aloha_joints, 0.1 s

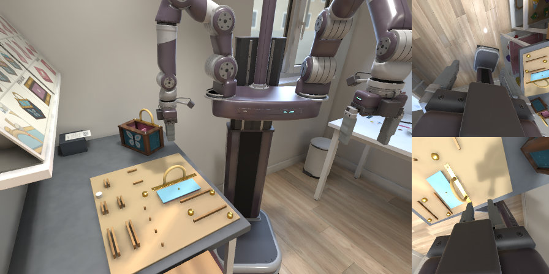R joints 70 5 46 125 -4 4 7, 131 -390 182, 0 0 -100, -96 -29 1, 33. L joints -4 12 20 102 0 46 4, 426 164 325, 0 0 -100, 0 -100 0, 94. Torso joints 817. Base. Camera 923 -259 578, -89 2 -45, 1 100 1
[-0.067, 0.211, 0.355, 1.774, -0.001, 0.802, 0.068, 1.00, 1.230, 0.085, 0.796, 2.188, -0.072, 0.070, 0.119, 0.35, 0.817, 0.000, 0.000, 0.000]

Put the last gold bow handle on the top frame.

[-0.067, 0.209, 0.351, 1.772, 0.000, 0.810, 0.067, 1.00, 0.982, 0.183, 0.774, 2.195, -0.035, -0.007, 0.173, 0.35, 0.816, 0.000, 0.000, 0.000]
